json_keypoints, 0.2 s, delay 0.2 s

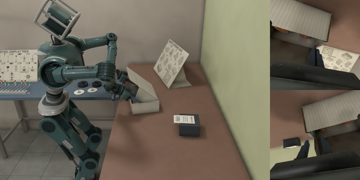R 487 -99 105, 81 8 -58, -7 100 4, 40. L 475 133 107, 83 7 -56, -12 99 -5, 2. Base. Camera 438 -1432 872, 2 88 -47, 100 -5 -4
{"right": {"points": [389.9, -109.2, 174.1, 489.5, -129.0, 103.5, 485.1, -69.6, 105.7]}, "left": {"points": [375.3, 123.9, 174.2, 473.3, 143.8, 106.9, 476.0, 121.6, 108.0]}, "base": [0.0, 0.0, 0.000]}

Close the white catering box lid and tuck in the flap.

{"right": {"points": [360.9, -131.1, 192.6, 445.4, -152.6, 104.9, 442.5, -93.1, 107.8]}, "left": {"points": [374.6, 124.1, 173.9, 472.7, 143.1, 106.7, 475.3, 121.9, 107.9]}, "base": [-0.1, 0.1, 0.001]}
